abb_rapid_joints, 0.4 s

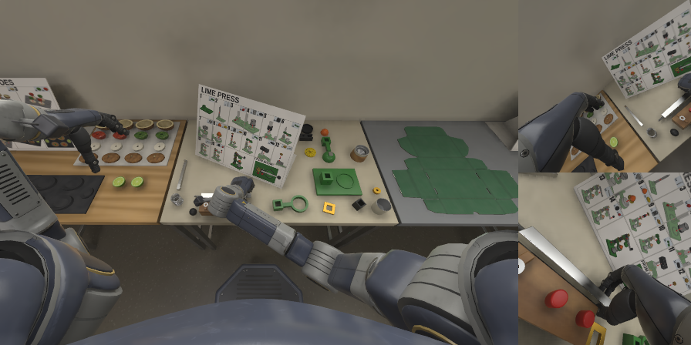R joints -39 21 -21 73 -32 -84 55, 422 59 18, 0 -26 -97, 100 0 0, 19, tips 15 30 124, 24 65 125, 6 63 125, -10 40 66, -21 39 59. L joints 66 51 -28 115 58 -116 -4, 399 366 336, 0 0 -100, -99 17 0, 96, tips 15 12 123, 21 -106 124, 4 -106 125, -13 -107 122, -28 -104 102. Torso joints 674. Base. Head 0 58. Camera 102 2 701, 53 0 -85, 0 -100 0
T_ROB_R: MoveAbsJ [-39.0,20.8,-20.5,73.3,-31.5,-84.4,54.8], vmax, fine, tool0;
T_ROB_R: g_MoveTo 19.4;
T_ROB_R: Set_thumb [15.3,29.5,124.5];
T_ROB_R: Set_index [23.8,64.6,125.2];
T_ROB_R: Set_middle [6.5,63.3,125.4];
T_ROB_R: Set_ring [-9.7,40.2,66.4];
T_ROB_R: Set_little [-21.1,38.9,59.4];
T_ROB_L: MoveAbsJ [66.4,51.2,-28.1,114.8,58.5,-115.8,-4.0], vmax, fine, tool0;
T_ROB_L: g_MoveTo 96.0;
T_ROB_L: Set_thumb [15.0,12.0,123.1];
T_ROB_L: Set_index [21.1,-105.7,124.2];
T_ROB_L: Set_middle [4.0,-106.2,125.3];
T_ROB_L: Set_ring [-12.5,-106.9,121.5];
T_ROB_L: Set_little [-28.2,-104.4,102.2];
Set_torso [674.4];
Set_base [0.0,0.0,0.0];
Set_head [0.0,57.9];

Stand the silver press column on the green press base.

T_ROB_R: g_MoveTo 0.7;
T_ROB_R: Set_thumb [16.2,47.3,119.6];
T_ROB_R: Set_index [23.0,56.4,123.6];
T_ROB_R: Set_middle [5.6,52.9,122.7];
T_ROB_R: Set_ring [-9.7,40.2,63.4];
T_ROB_R: Set_little [-21.1,38.9,57.4];
